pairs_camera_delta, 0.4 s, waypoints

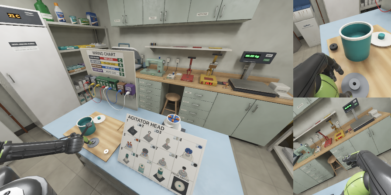R 505 76 216, -60 -5 80, 77 -30 56, 96, tips 15 -12 123, 21 106 124, 4 106 125, -13 107 122, -28 104 102. L -390 291 648, 17 56 81, 91 22 -34, 26, tips 15 -18 124, 15 -75 125, 6 -44 74, -10 -40 66, -22 -39 60. Base. Camera 649, 0 -85 -53

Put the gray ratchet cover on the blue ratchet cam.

R: position x=+0 y=-1 z=+2 rotation rx=-0.1 ry=+0.0 rz=+0.0 | L: position x=+10 y=+13 z=+33 rotation rx=-0.1 ry=-0.2 rz=-0.7 grip=+1 thumb thumb_x=+0 thumb_y=+0 thumb_z=+0 index index_x=+0 index_y=+0 index_z=+0 middle middle_x=+0 middle_y=+0 middle_z=+0 ring ring_x=+0 ring_y=+0 ring_z=+0 little little_x=+0 little_y=+0 little_z=+0 | base forward=+0 left=+0 turn_left=+0.0
